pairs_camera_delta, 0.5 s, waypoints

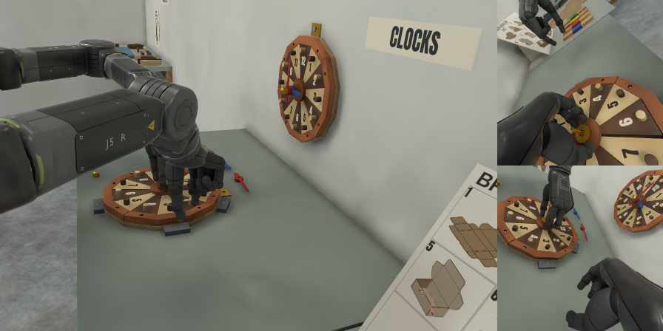R -101 67 674, -5 92 39, 31 -36 88, 23, tips 15 20 125, 15 73 125, 7 43 74, -10 40 66, -21 39 60. L -201 34 925, -5 92 39, -56 -35 75, 32, tips 17 -24 124, 25 -73 126, 3 -69 126, -9 -41 57, -22 -40 51. Base. Camera 455, 5 -92 -39

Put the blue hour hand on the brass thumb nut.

R: position x=+1 y=+0 z=+0 grip=+1 thumb thumb_x=+0 thumb_y=+0 thumb_z=+0 index index_x=+0 index_y=+0 index_z=+0 middle middle_x=+0 middle_y=+1 middle_z=-1 ring ring_x=+0 ring_y=+0 ring_z=+0 little little_x=+0 little_y=+0 little_z=+0 | L: position x=+17 y=-57 z=+1 rotation rx=+0.6 ry=-8.5 rz=-3.6 grip=+18 thumb thumb_x=-2 thumb_y=+10 thumb_z=+0 index index_x=-1 index_y=-7 index_z=-1 middle middle_x=+3 middle_y=-11 middle_z=+0 ring ring_x=-1 ring_y=+1 ring_z=+6 little little_x=+1 little_y=+1 little_z=+6 | base forward=+0 left=+0 turn_left=+0.0
